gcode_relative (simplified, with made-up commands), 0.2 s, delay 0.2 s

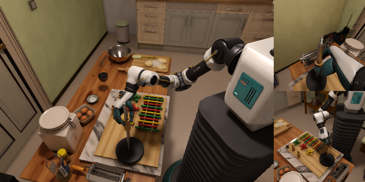R 454 -212 1047, 0 53 -85, 100 4 2, 22, tips 16 27 125, 23 62 126, 6 65 125, -10 43 56, -22 41 51. Base. Camera 573 282 1712, -24 -69 -69, -93 36 -3

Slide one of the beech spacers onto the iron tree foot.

G91 G1 X-0.3 Y-0.2 Z-36.9 A0.0 B0.0 C0.0 S6.8
